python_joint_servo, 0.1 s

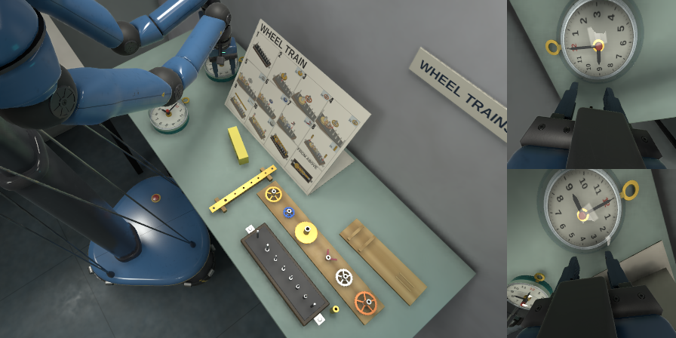R joints -39 39 53 0 -92 -35, 528 147 68, 0 0 -100, 96 -28 0, 50. L joints 9 23 81 0 -104 -115, 567 294 70, 1 0 -100, -96 28 -1, 50. Torso joints 758. Base. Camera 209 -672 955, 22 42 -88, 88 -48 -1
right.servo_j([-0.681, 0.685, 0.928, 0.001, -1.614, -0.607])
right.gripper.move(0.050)
left.servo_j([0.161, 0.402, 1.414, 0.001, -1.810, -2.012])
left.gripper.move(0.050)
torso.move(0.758)
base.move(0.000, 0.000, 0.000)

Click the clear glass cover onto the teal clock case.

right.servo_j([-0.679, 0.691, 0.873, 0.001, -1.566, -0.609])
left.servo_j([0.164, 0.401, 1.369, 0.001, -1.764, -2.015])
